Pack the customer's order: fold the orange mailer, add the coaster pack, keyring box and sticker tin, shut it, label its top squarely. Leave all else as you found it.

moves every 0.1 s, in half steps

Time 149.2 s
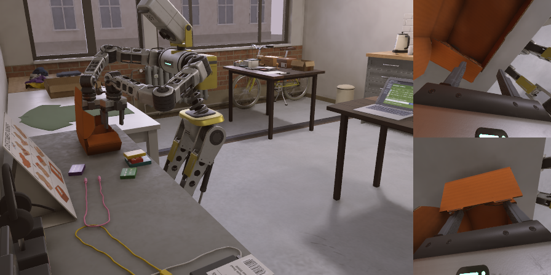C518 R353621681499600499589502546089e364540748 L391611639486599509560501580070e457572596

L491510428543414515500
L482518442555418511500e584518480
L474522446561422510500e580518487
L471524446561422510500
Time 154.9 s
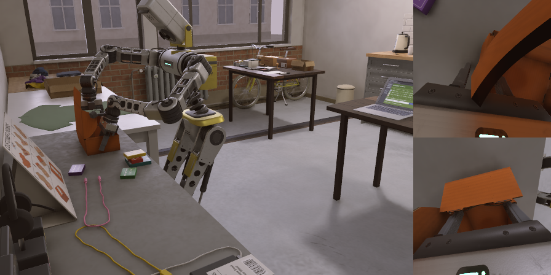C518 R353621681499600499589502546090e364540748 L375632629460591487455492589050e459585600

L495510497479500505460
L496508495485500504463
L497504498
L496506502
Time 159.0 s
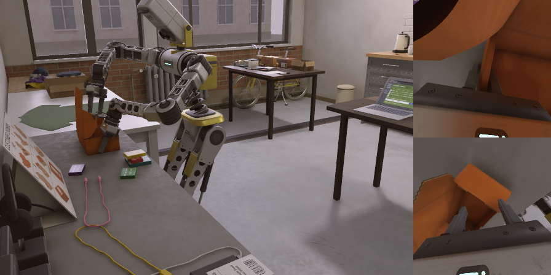C518 R355608690488592463525539589070e366537776 L376636628460588476455505589020e458586602

R442534521457432541500e526550593
R449530518465444534500e525544573
R459522513472456527500
R466520511476462525500
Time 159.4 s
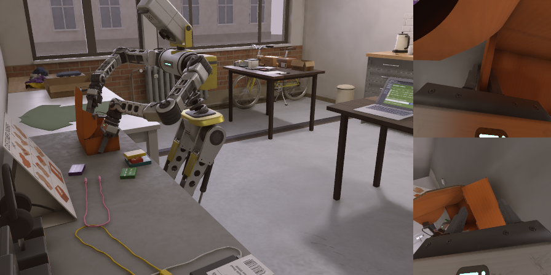C518 R345614693488576436479561576070e371547792 L375636628460589476455505589020e458587602

R469516510480468522500
R479510505488480514500
hold
hold
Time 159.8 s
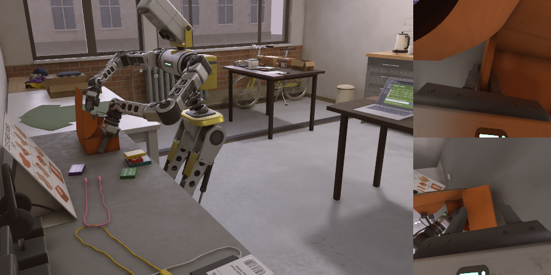C518 R342615695490570429465564568070e373552796 L375636628460588476455505589020e458587602

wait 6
R498504499
hold
hold
R497506501500500500490
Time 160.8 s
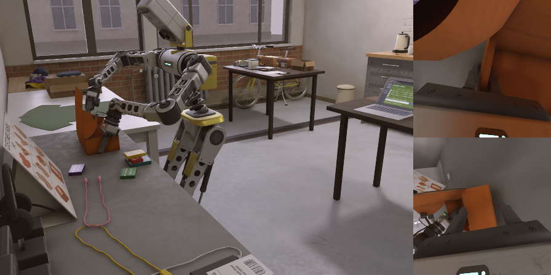C518 R342615695490570429465564568069e373552796 L375636628460589476455505589020e458587602

R492524509497500498500
R490542510493500495500
R505536482493500495500
R524516444
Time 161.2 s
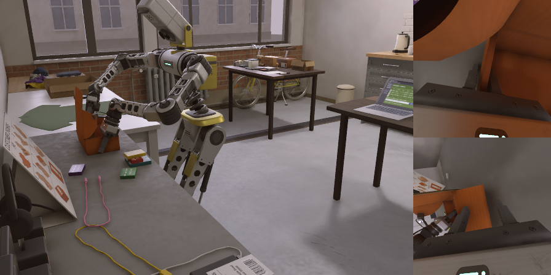C518 R342622693492567426467568566060e373556795 L375636628460589475455505589020e458587602

R535506427498500499500
R535504427500500500500
R532506435509500504500
R527508443517500507500
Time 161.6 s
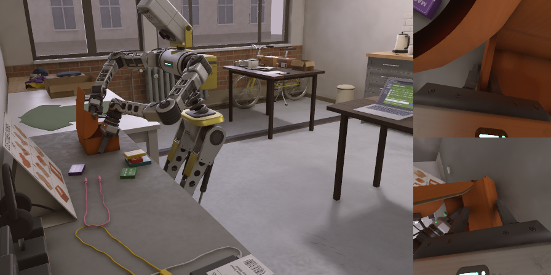C518 R350622678491570429465564568060e367552782 L375636628460589475455505589020e458587602

R515512464524502511500
R506518480527502514500
R506524485529500515500
R505528486530498513500
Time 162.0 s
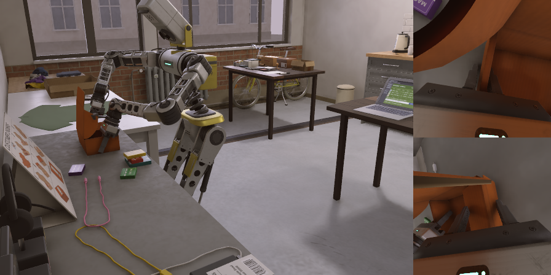C518 R351625675481582446459543580061e364550771 L375636628460588475455505589020e458587602

R503530492530498513500
R498528499528500512500
R493528510526500511500
R489526516524500511500
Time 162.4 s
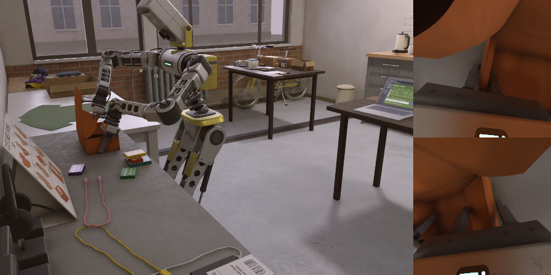C518 R351630675473589463455522587061e363548760 L375636628460589476455505589020e458587602

R488526521526502511500
R487524523526502511500
R489522519520502506500e501496474
Re501494488
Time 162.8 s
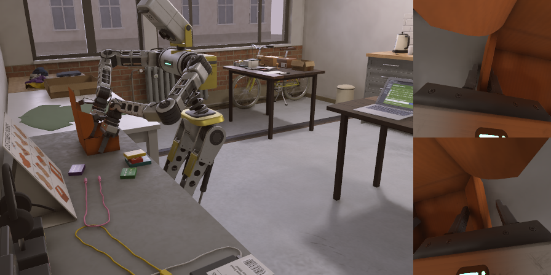C518 R350632678467591475455508589060e363547754 L375636628461589475455505589020e457586602

R495506507
hold
hold
hold
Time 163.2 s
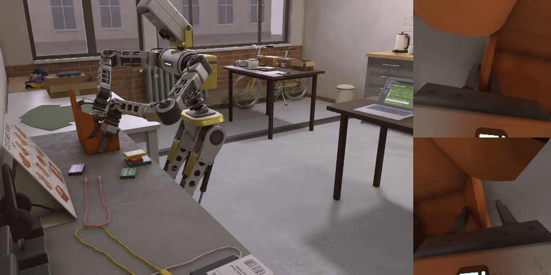C518 R350633678467591475455508589060e363547754 L375636628460589476455505589020e458586602

hold
R494508501505500511460
R493510503509500518460
R494508501505500513460
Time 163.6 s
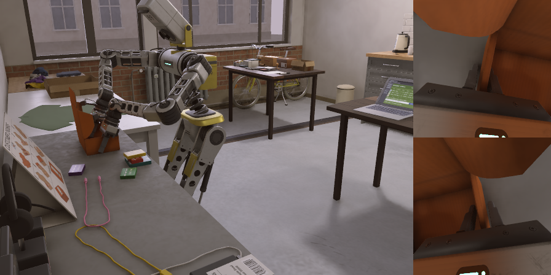C518 R350634678459589478454501589019e363547751 L375636628460589476455505589020e457586602

R494504501501502506480
R497504501
R498506499
R498508499
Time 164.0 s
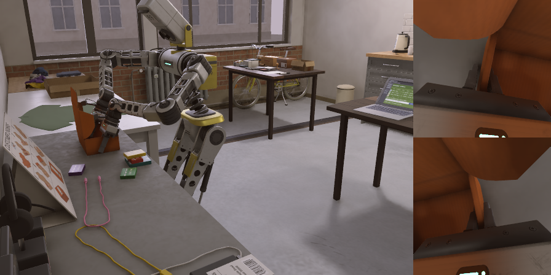C518 R349634679458588479455500589009e363547751 L375636628460588475455505589020e457586602

R498514499
R499526497
R499540497
R501540498
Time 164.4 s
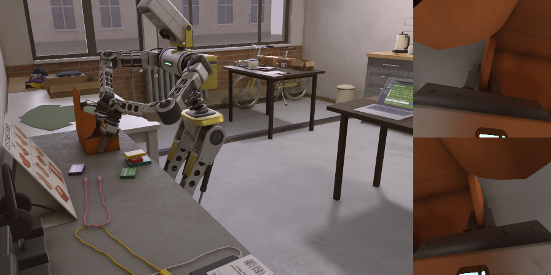C518 R349635678456587478455500589009e364549750 L375636628460588475455505589020e457586603

R501534498501500496500
hold
hold
hold
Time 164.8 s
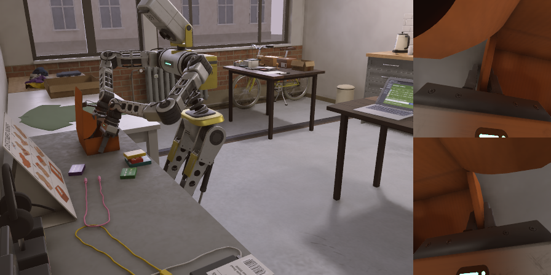C518 R349636678457588479455500589009e364549750 L375636628460588475455505589020e457586603

hold
hold
hold
hold
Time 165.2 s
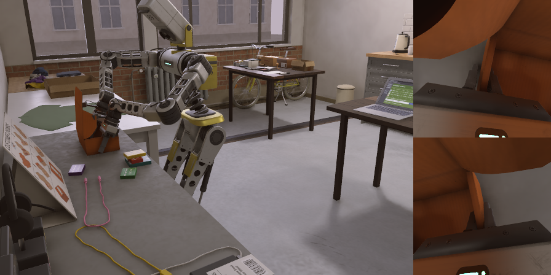C518 R349636678457588479455500589009e364549750 L375636628461588475455505589020e457586603

hold
R499534502504498501511
R498540503511498502500
R498546503508500503500
